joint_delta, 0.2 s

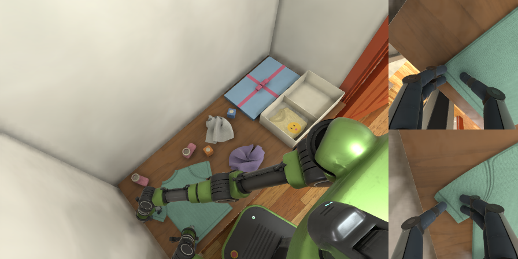R joints -35 40 39 30 -53 127, 588 181 25, -1 -5 -100, -26 -97 5, 24, tips 0 -21 146, 12 20 147, -12 20 147. L joints 1 -22 117 33 -77 117, 355 171 24, -2 4 -100, 50 -86 -4, 24, tips 0 21 145, 12 -20 147, -12 -20 147. Torso joints 635. Base. Camera 185 80 1257, 35 -29 -89, -83 -54 -15

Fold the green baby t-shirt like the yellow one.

R501501495502503496501t500500500i500500500m500500500 L500499498500502498500t500500500i500500500m500500500 B500500500
